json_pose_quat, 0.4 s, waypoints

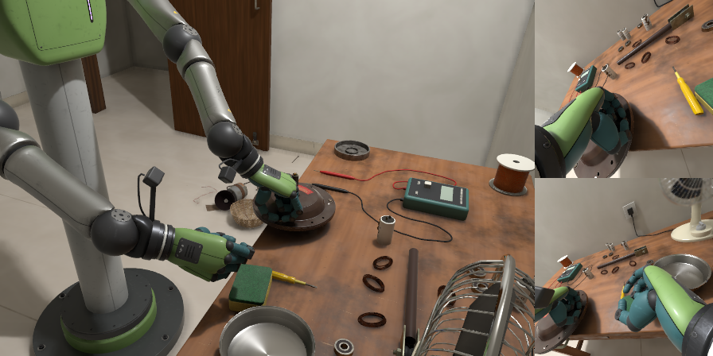R 731 -153 821, 8 86 -50, 100 -7 3, 5, tips 18 33 107, 18 61 108, 6 44 74, -10 40 66, -22 39 59. L 719 16 765, 8 4 -100, -88 -46 -9, 0, tips 17 -35 106, 19 -55 108, 6 -43 71, -10 -40 63, -21 -39 57. Camera 1103 -649 1318, -47 73 -50, 84 54 1
{"right": {"position": [0.731, -0.153, 0.821], "rotation": [0.330, -0.630, -0.596, -0.373], "gripper": 0.005, "thumb": [0.018, 0.033, 0.107], "index": [0.018, 0.061, 0.108], "middle": [0.006, 0.044, 0.074], "ring": [-0.010, 0.040, 0.066], "little": [-0.022, 0.039, 0.059]}, "left": {"position": [0.719, 0.016, 0.765], "rotation": [0.039, -0.854, 0.518, -0.023], "gripper": 0.000, "thumb": [0.017, -0.035, 0.106], "index": [0.019, -0.055, 0.108], "middle": [0.006, -0.043, 0.071], "ring": [-0.010, -0.040, 0.063], "little": [-0.021, -0.039, 0.057]}}

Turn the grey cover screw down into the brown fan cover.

{"right": {"rotation": [0.329, -0.629, -0.598, -0.373], "thumb": [0.018, 0.032, 0.107]}, "left": {"position": [0.720, 0.016, 0.766], "rotation": [0.033, -0.704, 0.709, -0.031], "gripper": 0.001, "thumb": [0.019, -0.042, 0.103], "index": [0.021, -0.048, 0.104], "middle": [0.006, -0.043, 0.067], "ring": [-0.010, -0.041, 0.061], "little": [-0.022, -0.041, 0.054]}}
